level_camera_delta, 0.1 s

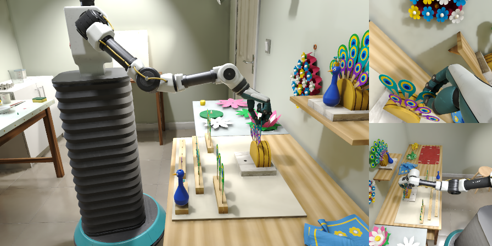R 278 364 965, 10 98 -19, 100 -10 1, 1, tips 15 38 124, 24 54 125, 6 54 125, -10 42 56, -22 42 51. Base. Camera 1332, -1 35 94, 100 4 0

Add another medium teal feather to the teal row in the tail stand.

R500495501500500500520t500490500i500511500m500510500r500499502l501498505 B500500500
